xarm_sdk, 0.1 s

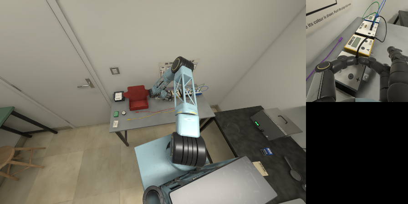R 734 -293 72, 15 -85 -50, -98 -18 0, 4, tips 0 -14 159, 30 95 176, 0 13 161, -30 95 176. Camera 10 179 1027, 56 -20 -80, -34 -94 0
arm.set_servo_cartesian([733.6, -292.8, 72.2, -179.6, -59.7, -80.2])
arm.set_gripper_position(20)
arm.move_thumb(0.0, -14.0, 159.2)
arm.move_index(30.3, 95.3, 176.3)
arm.move_middle(0.0, 12.9, 161.0)
arm.move_ring(-30.3, 94.7, 176.4)

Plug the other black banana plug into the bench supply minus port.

arm.set_servo_cartesian([732.5, -292.7, 69.9, -179.9, -55.2, -80.0])
arm.set_gripper_position(0)
arm.move_thumb(0.0, 3.9, 146.9)
arm.move_index(30.3, 94.9, 176.5)
arm.move_middle(0.0, -14.3, 141.9)
arm.move_ring(-30.3, 94.7, 176.5)
